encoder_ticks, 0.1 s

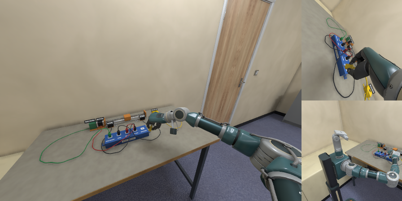R joints 80 62 -76 96 106 -37 -40, 630 -179 121, 40 18 -90, 46 81 37, 4, tips 15 33 123, 16 59 125, 7 45 62, -10 42 56, -22 42 51. Torso joints 612. Base. Head -17 23. Camera 142 -31 520, 88 -27 -39, -29 -96 0
2959,2759,1178,3135,3257,1623,1594,4,15,33,123,16,59,125,7,45,62,-10,42,56,-22,42,51,612,0,0,2048,1855,2306

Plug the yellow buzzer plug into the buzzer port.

2956,2725,1195,3116,3257,1604,1420,0,20,65,108,22,27,108,7,45,62,-10,43,56,-21,42,50,611,0,0,2048,1856,2304
